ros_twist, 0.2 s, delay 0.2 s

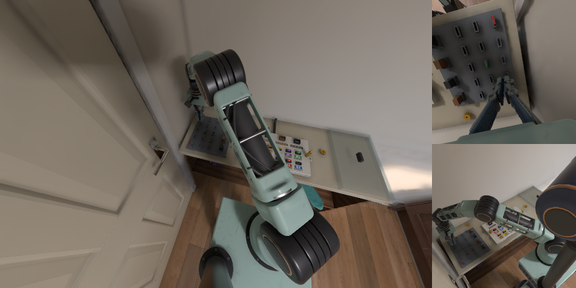R 518 407 77, 0 0 -100, -6 100 0, 3. Base. Camera -13 156 702, 52 15 -84, 28 -96 0

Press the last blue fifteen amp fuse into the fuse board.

twist: {linear: {x: -0.054, y: -0.286, z: 0.049}, angular: {x: -0.01, y: 0.01, z: 0.76}}
gripper: {position: 0.000}
cmd_vel: {linear: {x: 0.000, y: 0.000}, angular: {z: 0.00}}
